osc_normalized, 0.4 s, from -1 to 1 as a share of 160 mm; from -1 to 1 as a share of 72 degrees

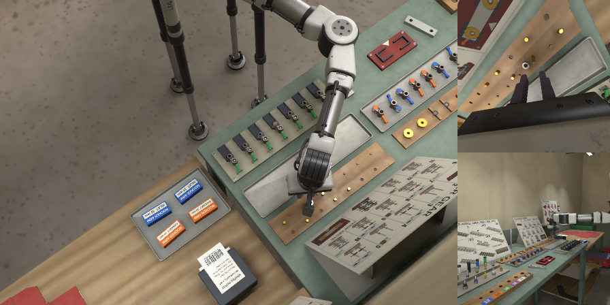R 839 -36 909, -2 0 -100, -31 -95 1, 24. Base. Camera 1161 -326 2236, -36 10 -93, 40 92 -5

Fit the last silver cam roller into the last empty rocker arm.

[0.077, 0.054, -0.067, -0.002, -0.004, -0.041, 0.56, 0.000, 0.000, 0.000]
